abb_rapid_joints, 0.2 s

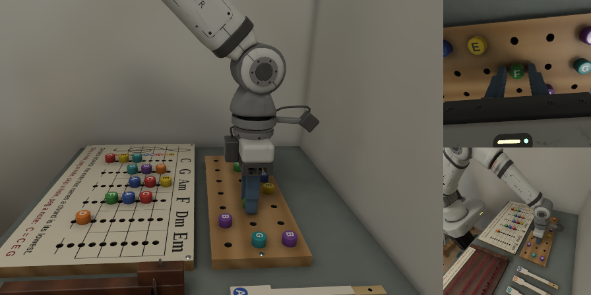R joints -5 46 89 0 45 5, 660 50 15, 0 0 -100, 0 -100 0, 34. Torso joints 430. Camera 571 -434 305, 8 93 -37, 100 -7 2
MoveAbsJ [-4.8,46.0,88.9,-0.1,45.2,4.8], vmax, fine, tool0;
g_MoveTo 33.6;
Set_torso [429.9];

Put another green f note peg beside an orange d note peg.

MoveAbsJ [-4.8,46.1,88.8,-0.1,45.3,4.8], vmax, fine, tool0;
g_MoveTo 11.6;
